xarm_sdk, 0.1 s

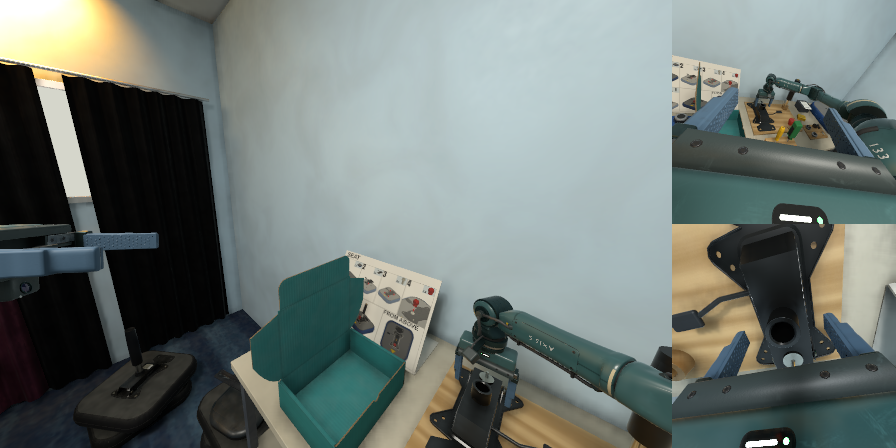R 543 -409 92, -2 -1 -100, 75 67 -2, 96. L 376 207 531, 25 -97 -7, -96 -25 15, 110. Base. Head -5 13. Camera 122 -8 613, 97 -8 -23, -9 -100 0
right.set_servo_cartesian([543.0, -409.3, 92.0, -178.8, -0.5, 131.7])
right.set_gripper_position(742)
left.set_servo_cartesian([376.4, 207.3, 531.0, 114.4, -80.3, -9.9])
left.set_gripper_position(850)
base.move(0.0, 0.0, 0.0)
head.move(-4.9, 13.1)

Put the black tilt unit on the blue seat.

right.set_servo_cartesian([543.0, -409.3, 65.0, -178.8, -0.4, 131.7])
left.set_servo_cartesian([376.6, 207.1, 530.8, 114.4, -80.3, -9.9])
base.move(0.1, 0.0, 0.0)
